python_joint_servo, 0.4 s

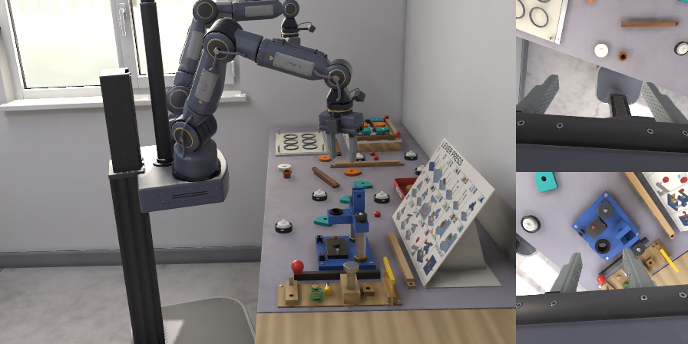R joints 42 19 12 79 -19 70 -64, 424 -509 291, 6 2 -100, 60 -80 2, 53. L joints -12 23 0 70 -20 91 12, 496 218 411, 0 0 -100, 0 -100 0, 110. Torso joints 579. Base. Camera -96 -1842 772, 20 92 -34, 97 -23 -5
right.servo_j([0.737, 0.329, 0.214, 1.377, -0.336, 1.229, -1.123])
right.gripper.move(0.053)
left.servo_j([-0.204, 0.401, -0.005, 1.229, -0.341, 1.584, 0.208])
left.gripper.move(0.110)
torso.move(0.579)
base.move(0.000, 0.000, 0.000)

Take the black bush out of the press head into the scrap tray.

right.servo_j([0.772, 0.304, 0.195, 1.338, -0.354, 1.316, -1.226])
right.gripper.move(0.052)
